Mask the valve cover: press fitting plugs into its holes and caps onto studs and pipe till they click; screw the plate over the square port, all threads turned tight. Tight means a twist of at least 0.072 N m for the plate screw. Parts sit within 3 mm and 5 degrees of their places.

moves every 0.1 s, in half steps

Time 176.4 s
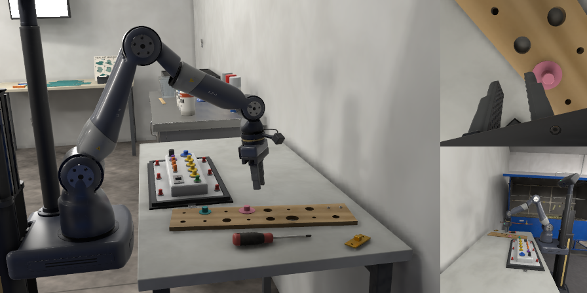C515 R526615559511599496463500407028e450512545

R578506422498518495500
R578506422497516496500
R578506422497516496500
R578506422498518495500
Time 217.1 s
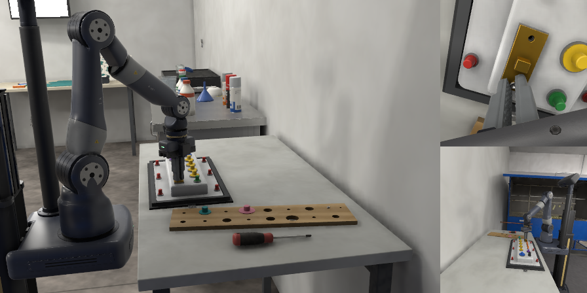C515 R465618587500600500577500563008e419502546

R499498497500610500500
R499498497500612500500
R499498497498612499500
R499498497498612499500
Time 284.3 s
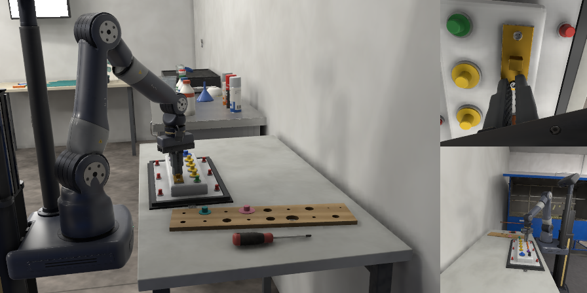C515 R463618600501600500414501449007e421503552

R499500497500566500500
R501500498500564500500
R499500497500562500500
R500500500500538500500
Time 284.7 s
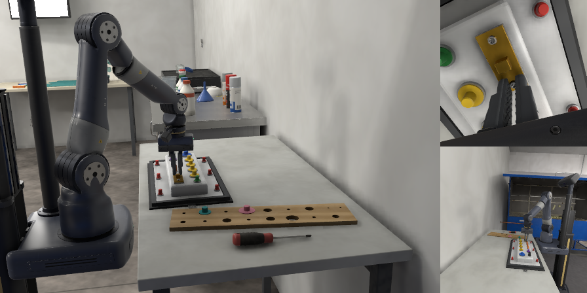C515 R463618600501600500400501494008e421503552

R500500500500514500500
hold
hold
R501500498500500500510
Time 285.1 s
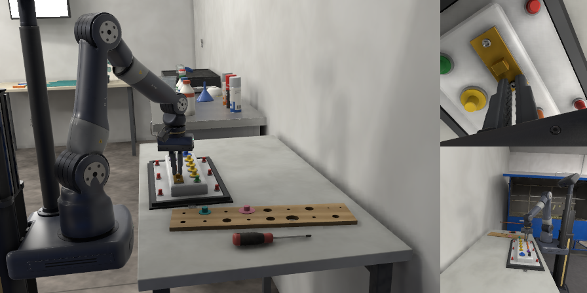C515 R463618600501600500400501506008e421503552

R501500498500500500505
hold
R498500499
R498498499
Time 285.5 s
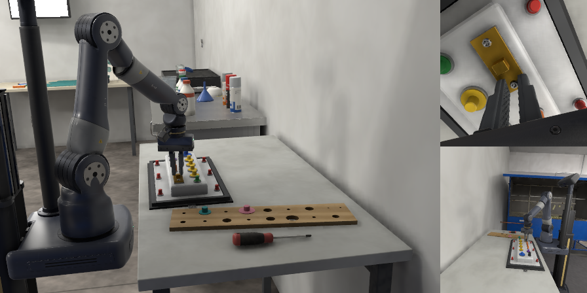C515 R463618600501600500400501506013e421504552

R499486497
R499470497
R494444490
R485424481500500500540
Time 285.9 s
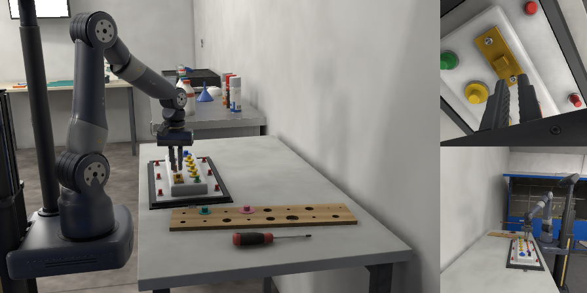C515 R462612599501600500400501506013e418502548

R465420461500500500540
R452428444500500500540
R446434436500500500540
R450442443500500500540
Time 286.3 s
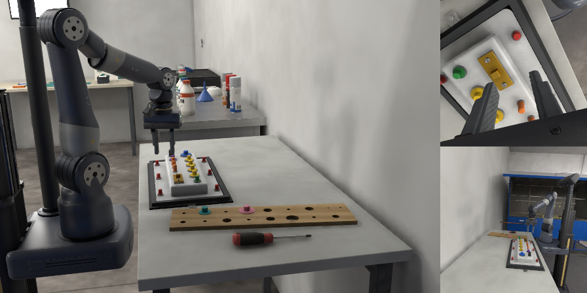C515 R455597591501600500400501506038e403501531

R464460459499500502537
R477476474
R490490489
hold
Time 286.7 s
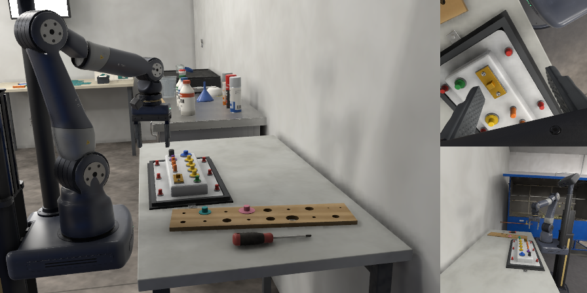C515 R448590583501600500400501506074e396502523

R501500498
hold
hold
hold
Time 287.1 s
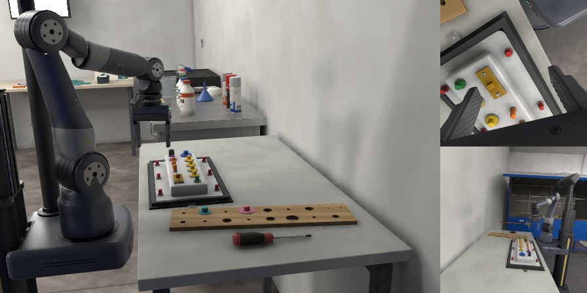C515 R448589583501600500400501506080e396502523

hold
hold
hold
hold
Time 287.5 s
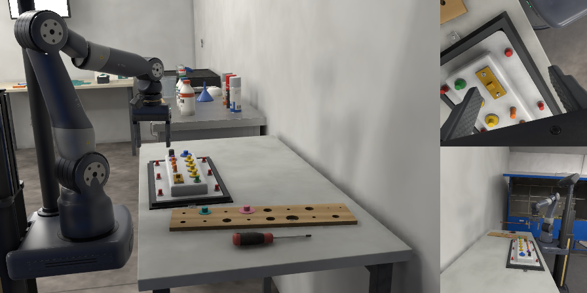C515 R448590583500600500400500506080e396502523

done
